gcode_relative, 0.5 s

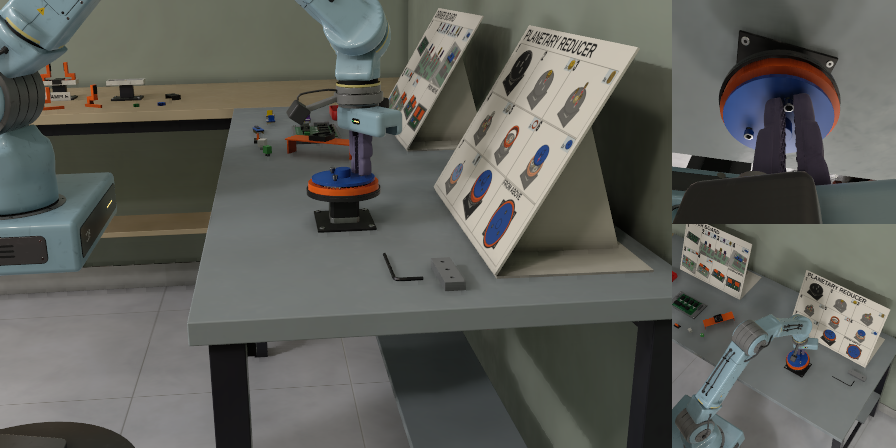R 597 -118 84, 1 0 -100, 47 -88 0, 7. Camera 469 -1267 349, 8 95 -29, 100 -9 -2

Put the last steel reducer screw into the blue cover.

G91 G1 X2.8 Y0.2 Z0.4 A0.0 B-0.2 C-49.4 S0.3
